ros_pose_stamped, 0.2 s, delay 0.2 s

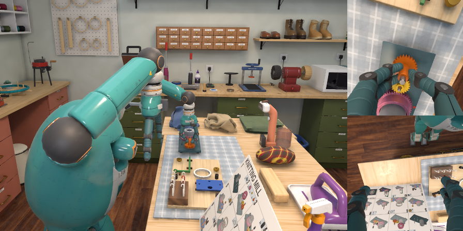R 307 -257 1218, 0 0 -100, 0 100 0, 126, tips 0 -75 146, 12 74 147, -12 74 147. L 394 417 953, 5 -1 -100, -97 -24 -5, 7, tips 0 13 145, 12 -12 146, -12 -12 146. Base. Camera 435 -990 1540, -9 95 -30, 100 9 1
right_pose: {position: {x: 0.3069, y: -0.2571, z: 1.2182}, orientation: {x: 0.001, y: 1.000, z: 0.002, w: 0.002}}
right_gripper: {position: 0.1261}
right_thumb: {thumb_x: 0.0000, thumb_y: -0.0749, thumb_z: 0.1456}
right_index: {index_x: 0.0115, index_y: 0.0737, index_z: 0.1467}
right_middle: {middle_x: -0.0115, middle_y: 0.0737, middle_z: 0.1467}
left_pose: {position: {x: 0.3943, y: 0.4165, z: 0.9534}, orientation: {x: -0.788, y: 0.615, z: -0.021, w: 0.013}}
left_gripper: {position: 0.0075}
left_thumb: {thumb_x: 0.0000, thumb_y: 0.0126, thumb_z: 0.1446}
left_index: {index_x: 0.0115, index_y: -0.0115, index_z: 0.1463}
left_middle: {middle_x: -0.0115, middle_y: -0.0124, middle_z: 0.1458}
base: {forward: 0.0000, left: 0.0000, turn_left: 0.000}

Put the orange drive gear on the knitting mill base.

right_pose: {position: {x: 0.3068, y: -0.2569, z: 1.2179}, orientation: {x: 0.001, y: 1.000, z: 0.002, w: 0.002}}
left_pose: {position: {x: 0.3943, y: 0.4166, z: 0.9511}, orientation: {x: -0.788, y: 0.615, z: -0.021, w: 0.013}}
left_gripper: {position: 0.0069}
left_thumb: {thumb_x: 0.0000, thumb_y: 0.0142, thumb_z: 0.1446}
left_index: {index_x: 0.0115, index_y: -0.0121, index_z: 0.1463}
left_middle: {middle_x: -0.0115, middle_y: -0.0129, middle_z: 0.1458}
